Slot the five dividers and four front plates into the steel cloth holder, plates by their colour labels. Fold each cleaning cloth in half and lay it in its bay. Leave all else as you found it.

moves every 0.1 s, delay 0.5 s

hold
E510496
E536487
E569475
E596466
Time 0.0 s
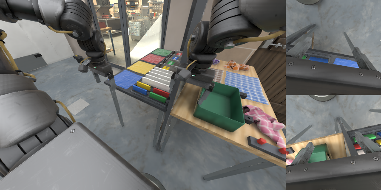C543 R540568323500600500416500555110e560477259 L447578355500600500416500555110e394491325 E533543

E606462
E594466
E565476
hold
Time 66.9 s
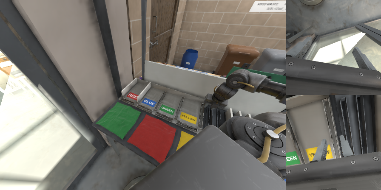C543 R620632360515595526588500452033e642549291 L364577240500600500414500448110e368492179 E468543

R538506478e501503472
R527519485e500508484 Le499499499
R514533492e501514496
R506535497e500516502 Le500501500
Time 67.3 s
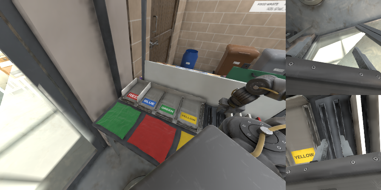C543 R637632350514595526588500452033e644547275 L364577240500600500414500448110e368492179 E468543

R502530500e500514505 Le500499500
R500522500e499511506
R499515499e500507502
R499507499e500503501
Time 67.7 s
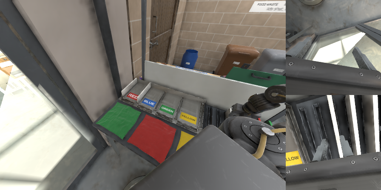C543 R651638343514595526588500452033e644551268 L364578240500600500414500448110e368492180 E468543

Re500502500
hold
hold
R500500500500500500466
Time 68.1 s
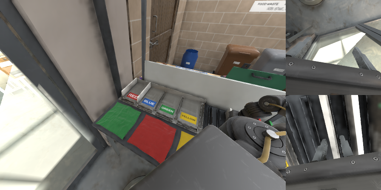C543 R651650342514595526588500452033e644556269 L364578240500600500414500448110e368492179 E468543

hold
hold
hold
hold
hold
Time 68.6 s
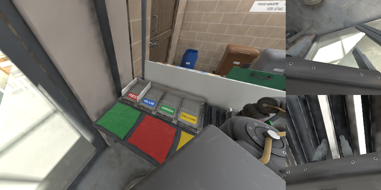C543 R651650342514595526588500452033e644556269 L364577240500600500414500448110e368492179 E468543

hold
hold
R500494500
R500487500
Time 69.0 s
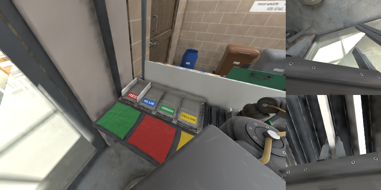C543 R651650342514595526588500452011e644556269 L364577240500600500414500448110e368492179 E468543

R500478500
R497471501
R486473507e501490505
R473479515e500495515
R463488522e500499527
R458496525e499501535
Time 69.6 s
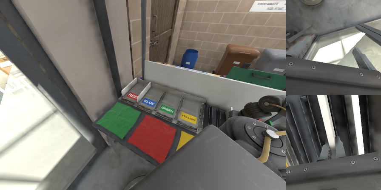C543 R651646342514595526588500452011e644553268 L364577240500600500414500448110e368492179 E468543

R456500526e497503539
R456500526e495503542
R456500525
R456500524
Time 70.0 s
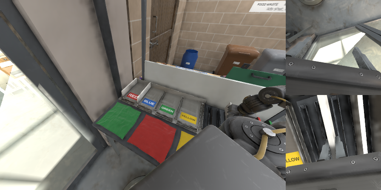C543 R642637347515595526587500451011e644550274 L364578240500600500414500448110e368492180 E468543

R456500525
R457499525
R456500525
R456500525
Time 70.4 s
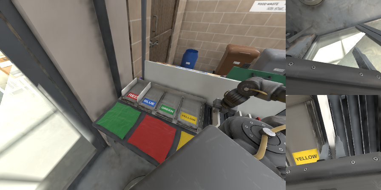C543 R623637358515595526587500451011e642551291 L364577240500600500414500448110e368492179 E468543

R456499525
R456499525
R457499525
R457500524
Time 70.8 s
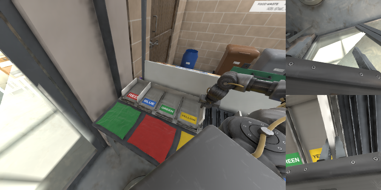C543 R605637369515595526587500452011e635552311 L364577240500600500414500448110e368492179 E468543

R456499525e465502538
R456500525e463499536
R456499525e460494534
R456499524e458489533
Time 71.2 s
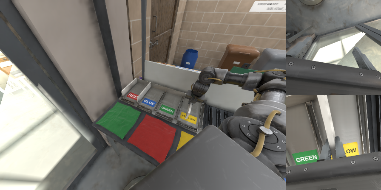C543 R586637380515595526587500452011e623554329 L364577240500600500414500448110e368492179 E468543

R456499525e454485530
R457499525e454488526
R458498524e455492522
R461500522e457493518
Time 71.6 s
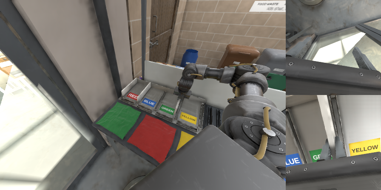C543 R568638391515596526587500452011e607554345 L364578240500600500414500448110e368492179 E468543

R470507517e463496514
R480514511e475506509
R491517505e488510504
R498514501
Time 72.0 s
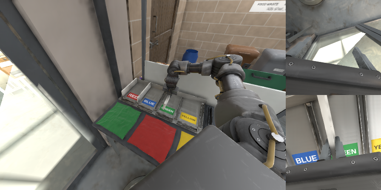C543 R550638402515596526587500452011e588549356 L364577240500600500414500448110e368492179 E468543

R501507500
R501502499
hold
hold
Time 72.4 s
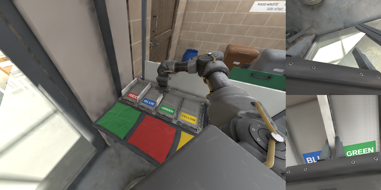C543 R540643407515595526587500451011e576550361 L364578240500600500414500448110e368492179 E468543

hold
R500502500
R500504500500501500500
R500505500
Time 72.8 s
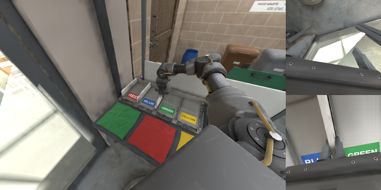C543 R540645407514595526588500452011e576552361 L364578240500600500414500448110e368492179 E468543

R500505500
R500505499
R500505499
R500505500
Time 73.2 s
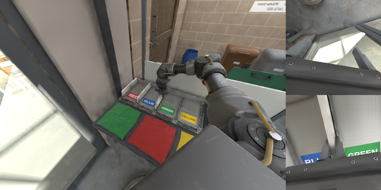C543 R540646407515595526587500451011e575552361 L364578240500600500414500448110e368492179 E468543

R500505500
R500505500
R500505500
hold
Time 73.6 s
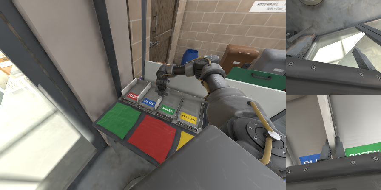C543 R540649407515595526587500451011e575554361 L364578240500600500414500448110e368492179 E468543

hold
hold
R500503499500500500522
hold
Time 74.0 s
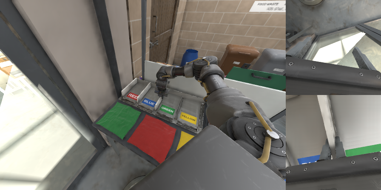C543 R540651407515595526587500451012e574555361 L364578240500600500414500448110e368492179 E468543

hold
hold
hold
hold
hold
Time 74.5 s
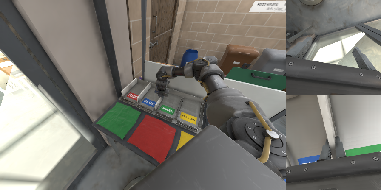C543 R540651407514595526587500451015e574555361 L364578240500600500414500448110e368492180 E468543

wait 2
R500494500
R500488500
R500481500
R500475500
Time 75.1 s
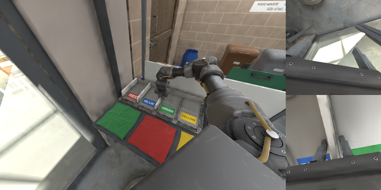C543 R540652407515595526587500451033e574555361 L364578240500600500414500448110e368492179 E468543

R501466499
R505462497
R517471491e521481492
R529483484e529481488
R537493479e536489484
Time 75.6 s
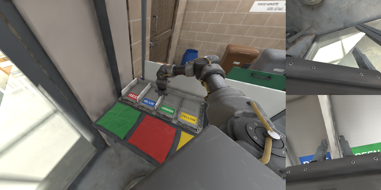C543 R540646407515595526587500451033e576551361 L364578240500600500414500448110e368492179 E468543

R539498477
R539501477
R538500478
R538500478
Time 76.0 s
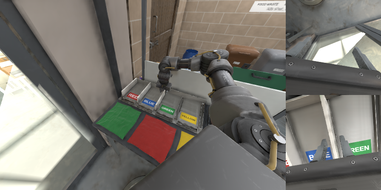C543 R545633404515595526587500451033e585544357 L364578240500600500414500448110e368492179 E468543

R538500478
R539500478
R538500478
R538501477
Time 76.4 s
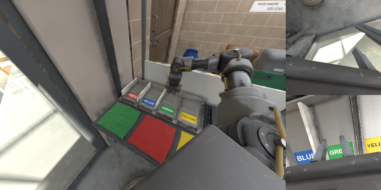C543 R561631395514595526587500451033e602544348 L364577240500600500414500448110e368492179 E468543

R538501478
R539500478
R538500478
R538500478
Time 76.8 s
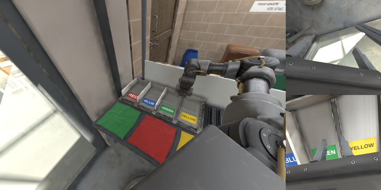C543 R577631385514595526587500451033e618549335 L364577240500600500414500448110e368492179 E468543

R538501478e522504460
R538501477e519496460
R539500477e518489459
R538500478e515487460
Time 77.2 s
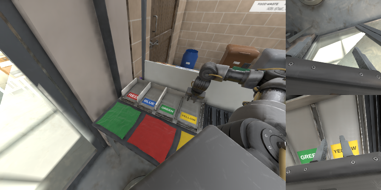C543 R593631376514595526587500451033e630555319 L364577240500600500414500448110e368492179 E468543

R538500478e511480463
R539500478e509477464
R538500478e507484465
R538500478
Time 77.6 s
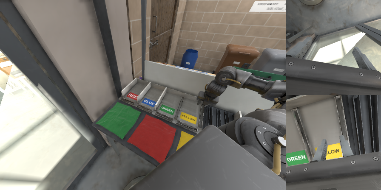C543 R610632366515595526587500451033e639555301 L364578240500600500414500448110e368492179 E468543

R539500477
R538500477
R537500478
R538500478e500500473
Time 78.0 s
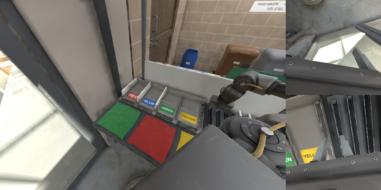C543 R626632357515595526587500451033e643547286 L364577240500600500414500448110e368492179 E468543

R538501478e500503473
R538503478
R535508479
R524522485
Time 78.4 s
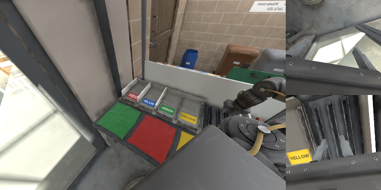C543 R642632347515595526587500451033e644545271 L364578240500600500414500448110e368492179 E468543

R513532493
R504534499
R501529500e500518505
R499522500e500515503
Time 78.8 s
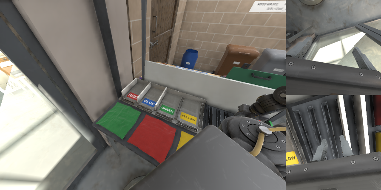C543 R658634338514595526587500451033e644546262 L364578240500600500414500448110e368492180 E468543

R499514500e500510503
R500506500e500505502
R500502500
hold
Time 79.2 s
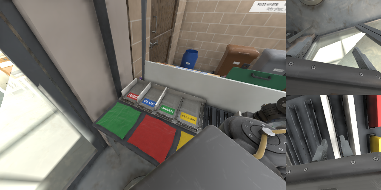C543 R664646335514595526587500451033e644553262 L364578240500600500414500448110e368492179 E468543

hold
R500499500500500500466
hold
hold
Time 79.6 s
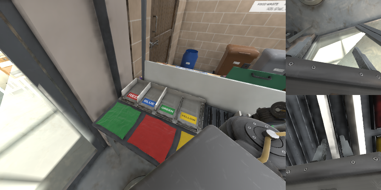C543 R664651335515595526587500451033e644555263 L364578240500600500414500448110e368492179 E468543

hold
hold
hold
hold
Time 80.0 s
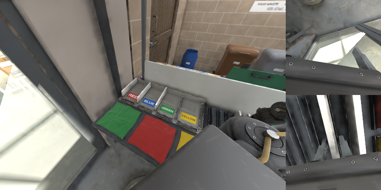C543 R664651335515595526587500451015e644555263 L364578240500600500414500448110e368492179 E468543

hold
R500494500
R500487500
R499477500
R496471501
R485473508
R472480516e500493509
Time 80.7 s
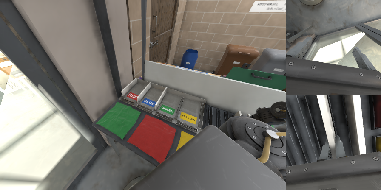C543 R664650335515595526587500451011e644555263 L364578240500600500414500448110e368492179 E468543

R462489523e501500519 Le500500500
R458497526e501503527
R456500527e500501532
R455501526e499505536
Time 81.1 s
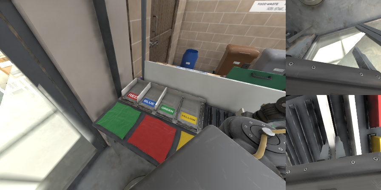C543 R661640336515595526587500451011e644548262 L364578240500600500414500448110e368492180 E468543

R455499526
R455499526
R455500525
R455500526
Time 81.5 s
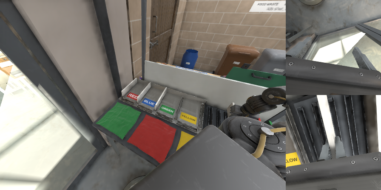C543 R644638346515595526587500451011e644549272 L364578240500600500414500448110e368492179 E468543

R455500527
R455500526
R455500526
R456500526
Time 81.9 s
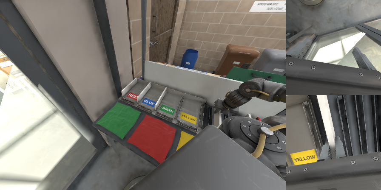C543 R625637357515595526587500451011e642550290 L364577240500600500414500448110e368492179 E468543

R456500526
R456500526
R456499526
R459501523
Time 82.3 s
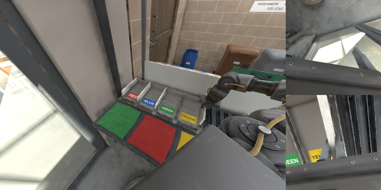C543 R606638369515595526587500451011e635551310 L364577240500600500414500448110e368492179 E468543

R468507518e473503530
R479514512
R491515506501500500500
R498514501
